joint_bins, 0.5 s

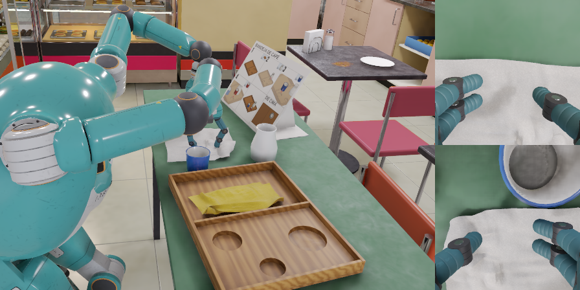R joints 130 -3 -74 60 94 -91 -102, 384 254 857, 0 0 -100, -98 -21 0, 52, tips 0 -35 146, 12 34 147, -12 34 146. L joints 109 125 -88 128 -78 77 35, 343 444 855, 0 0 -100, 99 16 0, 52, tips 0 35 146, 12 -33 147, -12 -34 147. Torso joints 359. Base. Camera 436 -910 1466, -1 88 -47, 100 4 6

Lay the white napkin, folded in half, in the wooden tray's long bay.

115 123 119 126 120 139 128 106 128 128 128 128 128 128 128 128 128 115 120 113 127 113 102 129 105 128 128 128 128 128 128 128 128 128 129 128 128 128
